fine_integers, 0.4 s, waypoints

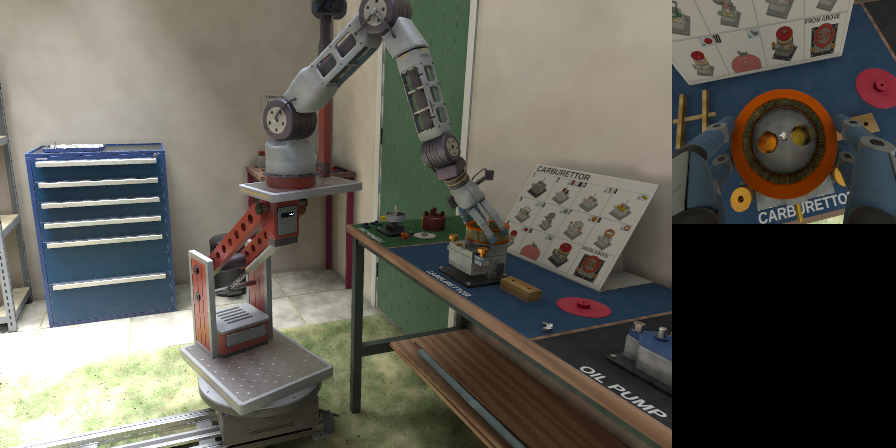R 769 253 133, 28 50 -82, 87 -49 0, 105, tips 19 -60 148, 18 60 148, -18 60 148, -18 -61 148. Base. Camera 1515 -885 473, -75 62 -25, 63 77 1
76933,25267,13258,-23691,-13812,-7395,10468,1861,-6037,14765,1842,6031,14814,-1842,5998,14807,-1842,-6079,14823,0,0,0

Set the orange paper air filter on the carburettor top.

76932,25265,13276,-23831,-13822,-7367,11341,1861,-6630,14764,1842,6559,14796,-1842,6531,14788,-1842,-6641,14799,18,11,-4
